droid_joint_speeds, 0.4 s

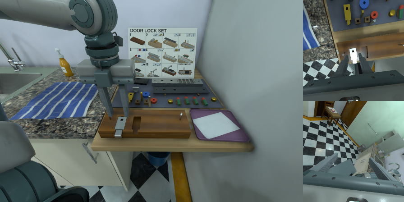R joints 147 -7 0 116 118 -75 36, -146 -1 442, -37 78 -51, 60 61 52, 128. L joints 149 52 -114 138 131 -82 98, 339 236 84, 0 0 -100, 37 -93 0, 41. Torso joints 527. Base. Head 22 39. Camera 131 34 348, 72 30 -63, 38 -92 0

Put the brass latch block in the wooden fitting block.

[0.00, 0.00, 0.00, 0.00, 0.00, 0.00, 0.00, 0.00, -0.24, 0.04, -0.11, -0.48, -0.28, -0.17, -0.49, 0.68, 0.001, 0.000, 0.000, 0.000, 0.00, 0.00]
